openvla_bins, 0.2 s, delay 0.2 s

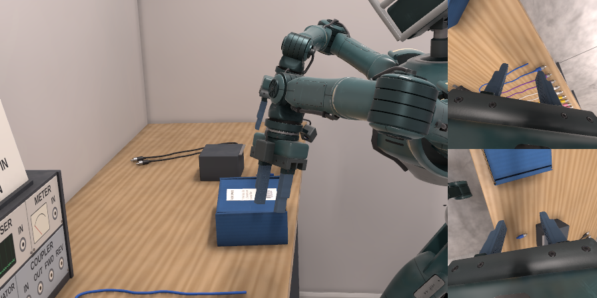R 119 -51 1663, -27 92 27, -96 -27 -5, 60. L 86 98 1246, -16 98 13, 55 20 -81, 50. Base. Camera 595, -5 -96 -28

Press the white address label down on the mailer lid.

done
